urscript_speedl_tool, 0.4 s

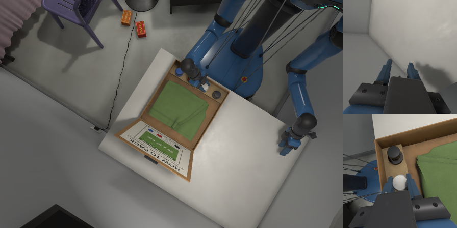R 193 1388 223, 50 80 -35, -57 0 -82, 35. L 567 1261 -116, -15 78 -61, 20 63 75, 44. Base. Camera 1445, 0 100 5, 100 0 0

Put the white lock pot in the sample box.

speedl(in_tool([0.003, 0.000, -0.003, 0.00, 0.00, 0.00]), a=5) # right
rq_move(119) # right
speedl(in_tool([0.000, 0.000, 0.000, 0.00, 0.00, 0.00]), a=5) # left
rq_move(137) # left
set_base([0.000, 0.000, 0.000])
